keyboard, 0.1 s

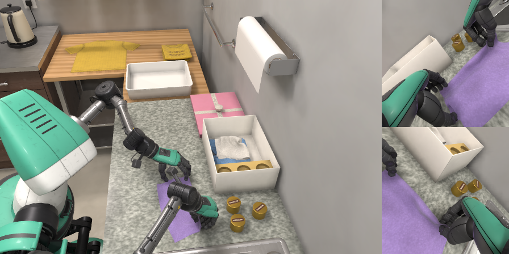R 30 866 570, -18 98 -1, 88 17 45, 0, tips 15 39 123, 20 52 126, 4 51 125, -13 47 122, -28 49 109. L -52 867 746, 20 98 -6, -98 20 2, 60, tips 15 -9 125, 21 -84 125, 4 -85 126, -12 -86 122, -27 -88 109. Base. Camera 890, 0 64 77, 100 0 0

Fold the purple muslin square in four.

L> a1 e1 l1 x7 thumb 0 1 0 index 0 2 0 little 0 1 0
